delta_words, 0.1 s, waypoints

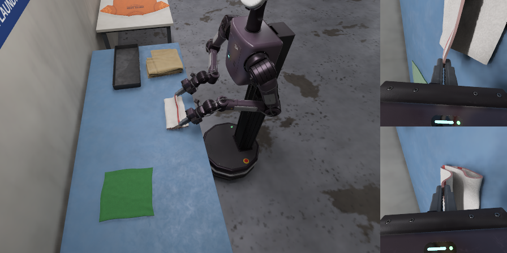R -86 1036 1063, -81 57 -15, 56 82 11, 3. L -55 1041 810, -81 57 -15, 56 82 11, 3. Base. Camera 1105, 0 80 60, 100 0 0

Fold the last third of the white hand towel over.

R right 1 down 3 tipnear 1 tipleft 1 open 2 L right 1 down 4 near 1 tipaway 0 close 3 B500500500
